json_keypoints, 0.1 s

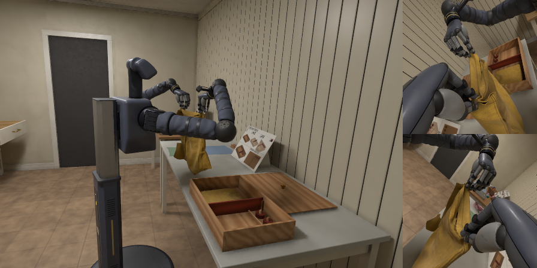R 393 -111 449, 4 34 -94, 11 93 34, 0, tips 12 42 124, 21 46 124, 1 51 127, -12 47 122, -28 49 109. L 394 95 450, 4 -34 -94, -11 93 -34, 0, tips 14 -38 125, 21 -50 126, 3 -47 125, -12 -47 122, -28 -49 109. Base. Camera -375 -1250 605, 55 81 -21, 83 -56 4
{"right": {"points": [388.3, -151.0, 562.1, 391.9, -119.9, 445.9, 394.0, -101.2, 452.6], "thumb": [12.2, 42.3, 123.9], "index": [21.3, 45.5, 124.0], "middle": [1.1, 50.8, 126.9], "ring": [-12.4, 46.6, 121.7], "little": [-28.0, 48.7, 109.3]}, "left": {"points": [388.3, 136.3, 562.3, 392.4, 104.8, 446.1, 394.6, 86.2, 453.0], "thumb": [13.7, -37.5, 124.8], "index": [20.9, -50.4, 125.7], "middle": [3.1, -46.8, 125.4], "ring": [-12.3, -47.0, 122.0], "little": [-27.6, -49.2, 109.1]}, "base": [0.0, 0.0, 0.000]}

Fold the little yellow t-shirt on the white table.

{"right": {"points": [365.0, -151.1, 570.0, 367.2, -119.9, 453.7, 368.5, -101.0, 460.5], "thumb": [20.3, 77.4, 104.1], "index": [18.7, 27.3, 114.0], "middle": [5.2, 36.6, 119.2], "ring": [-12.4, 46.5, 121.6], "little": [-27.8, 49.5, 109.3]}, "left": {"points": [364.9, 136.4, 570.2, 366.6, 104.9, 454.0, 368.0, 86.1, 460.8], "thumb": [20.6, -76.7, 103.6], "index": [18.8, -27.3, 114.2], "middle": [4.9, -36.6, 119.7], "ring": [-12.3, -46.8, 121.9], "little": [-28.0, -49.7, 109.1]}, "base": [0.0, 0.0, 0.001]}
